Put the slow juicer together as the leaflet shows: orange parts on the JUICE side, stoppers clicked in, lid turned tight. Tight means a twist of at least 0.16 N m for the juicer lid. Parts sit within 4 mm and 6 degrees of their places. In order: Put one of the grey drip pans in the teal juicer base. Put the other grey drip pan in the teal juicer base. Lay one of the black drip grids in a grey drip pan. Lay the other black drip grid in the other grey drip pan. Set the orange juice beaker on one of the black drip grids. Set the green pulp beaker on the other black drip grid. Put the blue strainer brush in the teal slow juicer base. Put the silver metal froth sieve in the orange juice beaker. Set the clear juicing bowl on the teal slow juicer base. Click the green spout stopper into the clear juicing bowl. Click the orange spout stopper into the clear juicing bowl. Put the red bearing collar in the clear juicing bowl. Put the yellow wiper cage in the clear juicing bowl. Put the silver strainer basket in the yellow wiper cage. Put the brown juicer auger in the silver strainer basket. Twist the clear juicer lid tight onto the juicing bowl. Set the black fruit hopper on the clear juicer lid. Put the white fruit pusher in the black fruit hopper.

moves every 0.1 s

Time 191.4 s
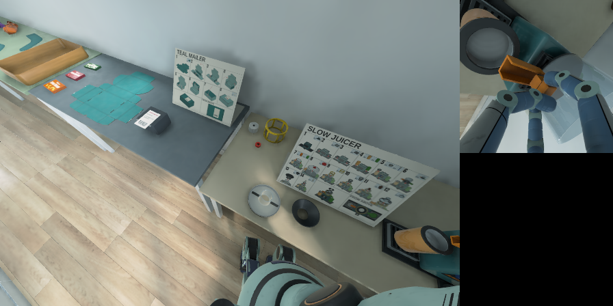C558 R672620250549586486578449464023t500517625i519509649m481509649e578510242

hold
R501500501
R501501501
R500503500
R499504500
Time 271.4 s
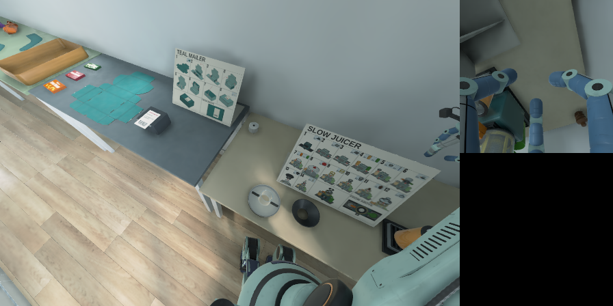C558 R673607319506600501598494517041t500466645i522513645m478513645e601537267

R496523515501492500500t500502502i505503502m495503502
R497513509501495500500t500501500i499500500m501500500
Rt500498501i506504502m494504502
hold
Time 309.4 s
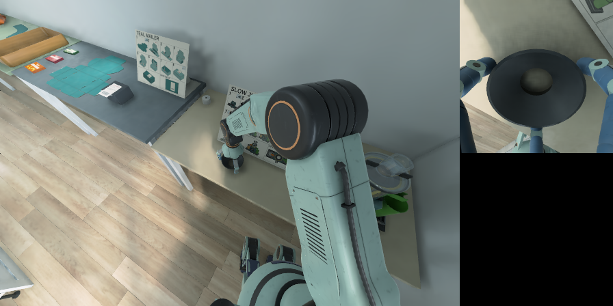C558 R499663343500600500596500474105t500439647i552530647m448531647e525539289

Rt500503500i495497500m504498500
Rt500504500i496497500m504498500
Rt500496500i497498500m502498500
Rt500501500i492495500m509494500
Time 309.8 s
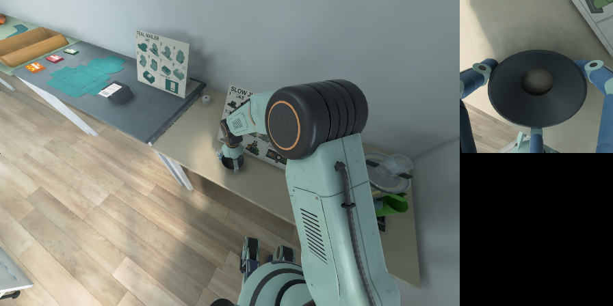C558 R499663343500600500596500474097t500440647i548527647m452527647e525539289

Rt500504500i499500500m501499500
Rt500503500i498499500m501499500
R501496499t500506500i493496500m506497500
R503489499500501500500t500509500i487492499m513492499
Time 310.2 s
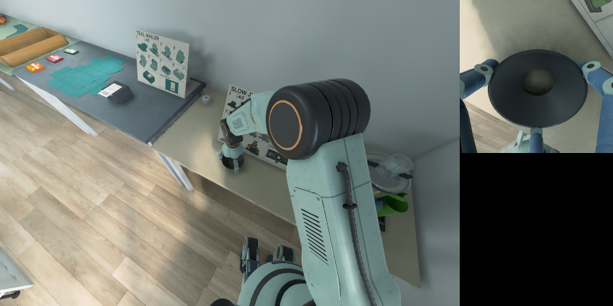C558 R500662343500600500596500474090t500443647i544526646m456526647e526538289

R510482497500503500500t500510500i487492499m514492499
R522476493500506500500t500506500i492496499m508496499
R532471489500509500500t500504500i496498500m504498500
R538468488500511500500t500502500i498499500m502499500
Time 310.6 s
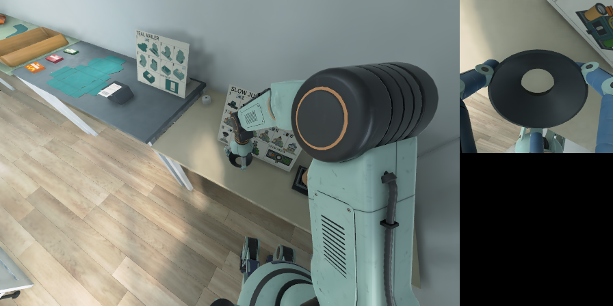C558 R510651339500600501593500463089t500444647i543525646m457526646e532530283

R539467487499512500500t500501500i499499500m501499500
R539466487499512500500t500501500i500500501m500499500
R540466487499512499500t500501500
R540466487499512499500t500500501m499500500
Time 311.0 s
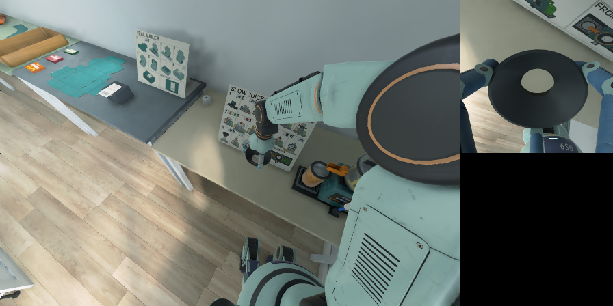C558 R528636333500600500585500447091t500443646i545526647m455526646e542518271

R539466487499512499500i499500500
R540466487499512499500i500500499
R540466487500512499500t500501500m501499501
R541466487500512500500t500503500i497498500m504498501
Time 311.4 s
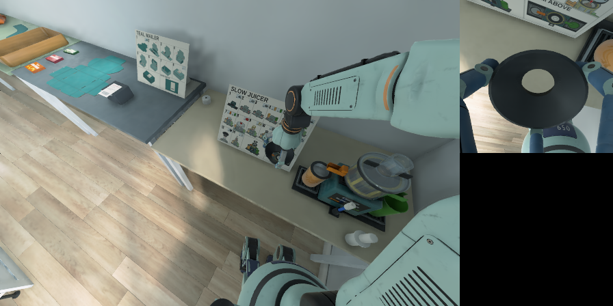C558 R545621327500600501574501432093t500442647i545527646m454526647e549510257

R540467487499512500500m504498500
R540466487499512499500t500505499i495497500m506497499
R540466487499512499500t500504500i497498500m503498500
R540466487499512499500t500502500
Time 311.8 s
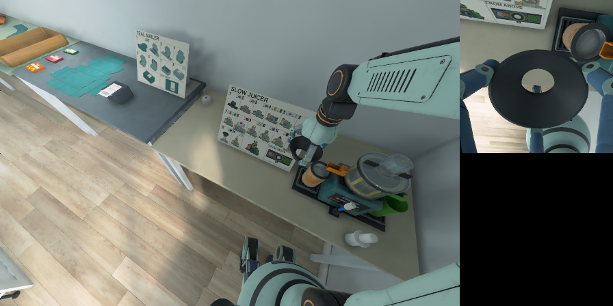C558 R563606321499600500560501420090t500443647i544526646m456526646e552506246

R540466487499512499500i498499500m501499500
R541466488500512499500i499499500m501499500
R540467487500511499500
R541466487499512499500t500501500m501499500
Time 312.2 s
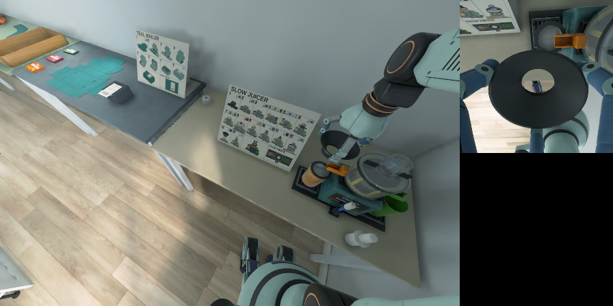C558 R580592315499600501545501411091t500443647i544526646m455526647e552504238

R541467487499512499500i499499500
R543470487499512499500
R545473486499513499500
R547477485499514500500
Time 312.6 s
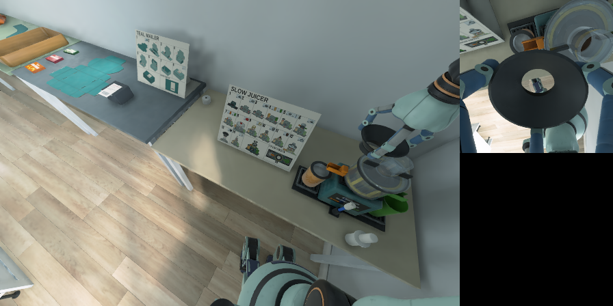C558 R599579308500600500526500404091t500443647i544526646m455526647e553503237

R546485485499514500500i499500500
R544495485499513499500
R537503487499511499500
R526508491500507499500m501499500
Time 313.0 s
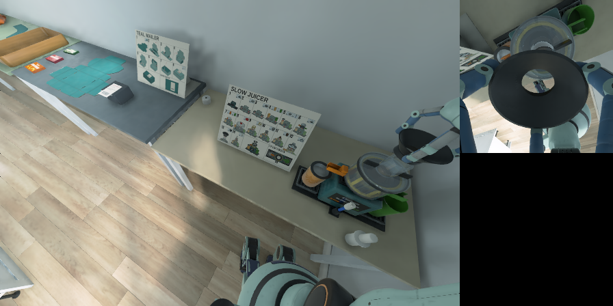C558 R616577302499600500509500400091t500443647i544527646m455526647e557505240

R514508496500504499500
hold
hold
R500500500
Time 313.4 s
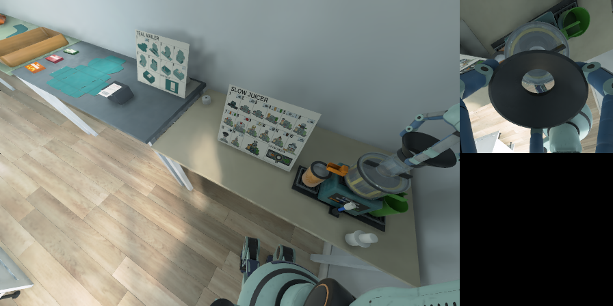C558 R619579302500600500506500400091t500443647i544527646m455526647e559505241

hold
hold
R500505501
R500510501501500500500
R500512501
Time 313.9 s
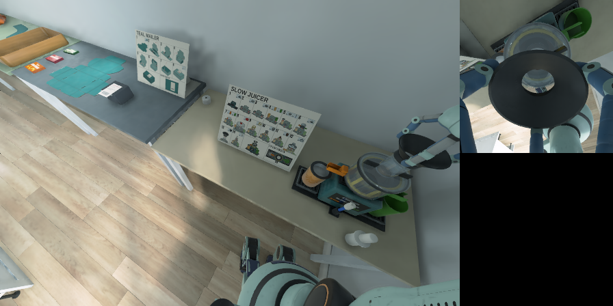C558 R619582302500600501506501400091t500443647i544527646m455526647e559505241

R500510500501500500500
R500510500
R500509500
R500509500
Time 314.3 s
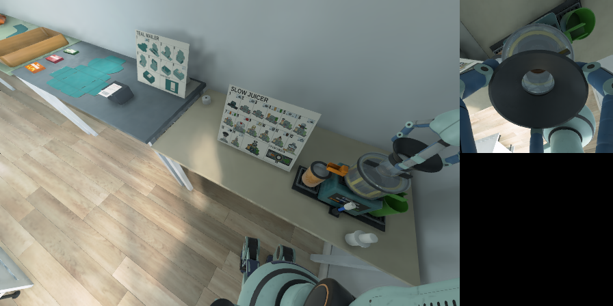C558 R619586302500600501506501400091t500443647i544527646m455526647e559505242

R500508500
R500505500
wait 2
Rt500501500i500499500
Rm501500500
Rt500499500i501501500m499501500
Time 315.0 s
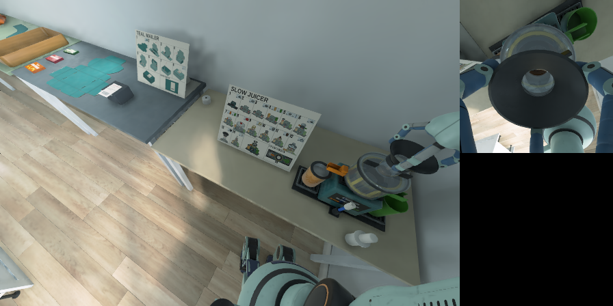C558 R619588302500600501506501400092t500442647i545527646m455527646e560506242

Rt500497500i503502500m497502500
Rt500494500i504503500m495503500
Rt500485500i515509500m485508500
Rt500490500i514507500
Ri510505500
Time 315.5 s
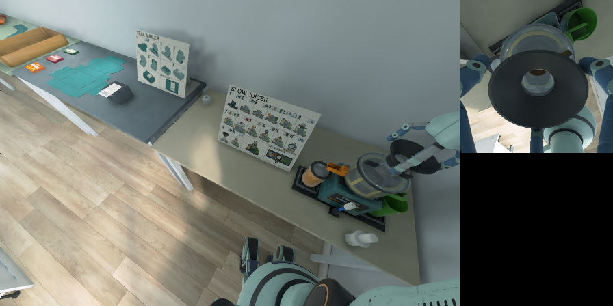C558 R619588302500600501506501400120t500430647i557534647m442534647e560506242

hold
Rm499500500
hold
hold
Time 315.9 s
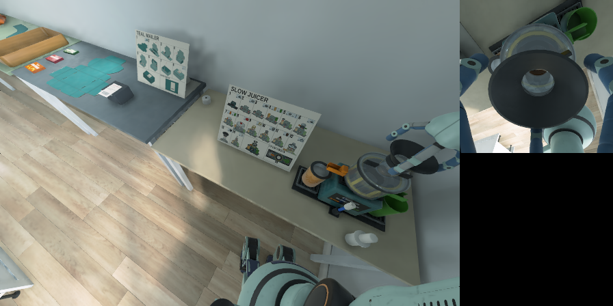C558 R619588302500600501506501400125t500430647i561535647m439535647e560506242

R500499500
R500494500
R500488501
R500481501
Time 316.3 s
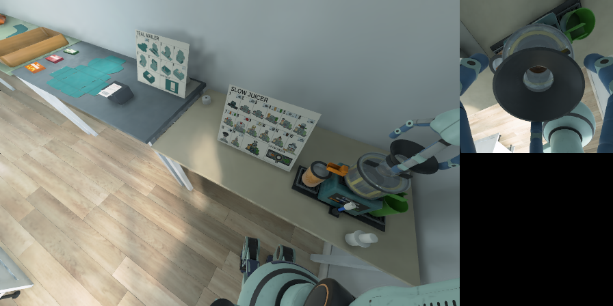C558 R619584302500600501506501400125t500430647i561535647m439535647e559505242

R500477500
R500479500
R500485500
R500492500
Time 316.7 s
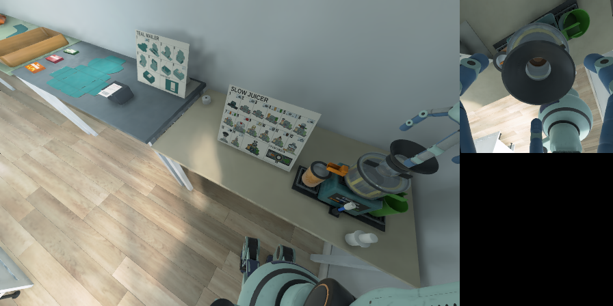C558 R619576302500600501506501400125t500430647i561535647m439535647e558505241

hold
hold
hold
R501496495500501500500t500512500i490494500m510494500
R502492488500503500500
